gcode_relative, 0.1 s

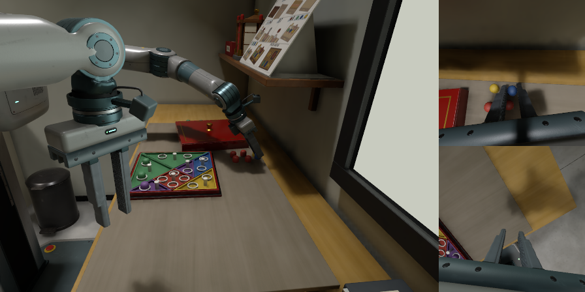R 470 -441 968, 0 0 -100, -64 -76 0, 31. L 857 25 854, 52 10 -85, 19 -98 0, 24. Base. Camera 598 -800 1247, 12 91 -40, 99 -12 4

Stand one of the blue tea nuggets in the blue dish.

T2 G91 G1 X-26.6 Y-0.3 Z12.7 A-0.2 B-0.1 C3.4 S21.0
